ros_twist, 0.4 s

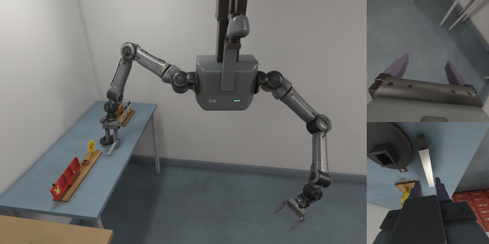R 57 -692 845, 40 -5 -91, 10 100 -1, 38. L 477 281 640, 28 -65 -71, -81 -56 19, 94. Base. Camera 1242 -191 1718, -85 -3 -53, -3 100 -2

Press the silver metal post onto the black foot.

right_twist: {linear: {x: 0.002, y: 0.008, z: -0.042}, angular: {x: 0.01, y: 0.00, z: 0.01}}
right_gripper: {position: 0.038}
left_twist: {linear: {x: 0.000, y: 0.000, z: 0.000}, angular: {x: 0.00, y: 0.00, z: 0.00}}
left_gripper: {position: 0.094}
cmd_vel: {linear: {x: 0.000, y: 0.000}, angular: {z: 0.000}}
